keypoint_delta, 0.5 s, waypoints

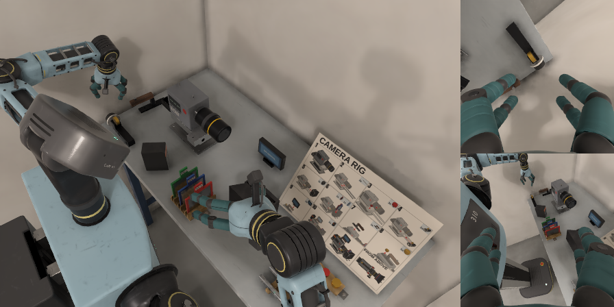R -4 619 377, -45 54 71, 89 21 40, 112, tips 19 -66 131, 19 66 131, -19 66 131, -19 -66 131. L -434 883 986, -22 95 20, -97 -21 -11, 60, tips 19 38 131, 19 -38 131, -19 -38 131, -19 38 131. Base. Camera 1113, 0 78 62, 100 0 0

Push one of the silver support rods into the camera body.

R500500501 L433605562566528407540495498t500500500i500500500m500500500r500501500
